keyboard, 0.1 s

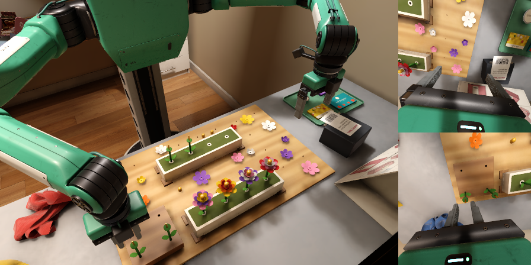R -181 557 241, -1 100 0, 87 1 50, 29. L 321 503 605, 0 100 0, 87 0 49, 110. Base. Camera 709, -3 70 71, 100 5 0

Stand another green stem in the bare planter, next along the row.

R> d2 f10 w1
